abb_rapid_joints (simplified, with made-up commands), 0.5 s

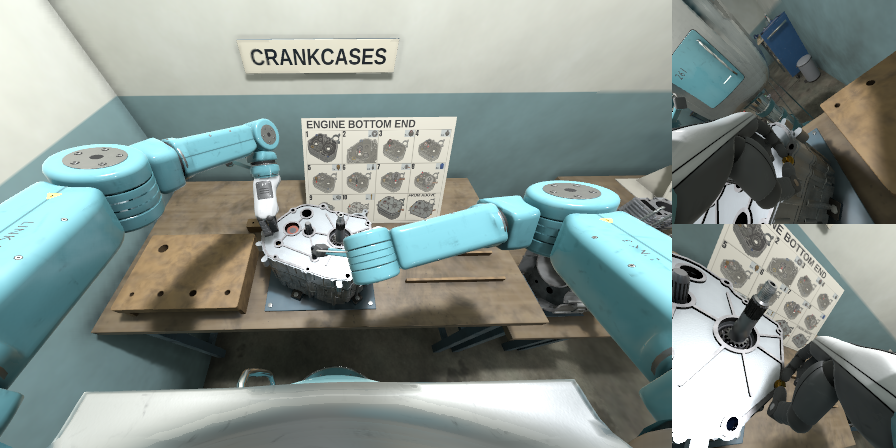R joints 75 22 -99 124 37 -112 129, 378 -92 182, 0 0 -100, 87 -49 0, 4, tips 18 32 106, 19 57 108, 6 44 68. L joints 85 14 -101 46 117 -102 -137, 479 158 182, 0 0 -100, 98 18 0, 4, tips 18 -31 107, 19 -58 108, 7 -44 69. Torso joints 365. Base. Camera 124 -2 654, 61 -1 -79, -2 -100 0
T_ROB_R: MoveAbsJ [74.9,22.5,-98.7,124.3,37.5,-112.0,128.7], v10, fine, tool0;
T_ROB_R: g_MoveTo 3.8;
T_ROB_R: Set_thumb [17.6,31.6,106.3];
T_ROB_R: Set_index [18.8,57.3,107.6];
T_ROB_R: Set_middle [6.3,43.6,68.4];
T_ROB_L: MoveAbsJ [85.4,13.6,-100.6,46.3,117.1,-102.2,-137.3], v10, fine, tool0;
T_ROB_L: g_MoveTo 4.3;
T_ROB_L: Set_thumb [18.2,-31.4,106.8];
T_ROB_L: Set_index [19.1,-57.7,108.3];
T_ROB_L: Set_middle [6.5,-43.7,68.5];
Set_torso [365.0];
Set_base [0.0,0.0,0.0];

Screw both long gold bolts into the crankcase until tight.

T_ROB_R: MoveAbsJ [76.4,23.1,-100.2,125.2,37.4,-110.0,127.5], v20, fine, tool0;
T_ROB_R: g_MoveTo 7.6;
T_ROB_R: Set_thumb [17.6,30.5,106.4];
T_ROB_R: Set_index [17.8,62.4,108.6];
T_ROB_R: Set_middle [6.3,43.6,68.5];
T_ROB_L: MoveAbsJ [85.4,14.5,-100.1,47.1,117.7,-101.3,-135.0], v10, fine, tool0;
T_ROB_L: g_MoveTo 7.5;
T_ROB_L: Set_thumb [18.2,-30.2,106.8];
T_ROB_L: Set_index [18.1,-63.2,108.3];
T_ROB_L: Set_middle [6.5,-43.7,72.7];
Set_base [-0.1,-0.2,0.0];
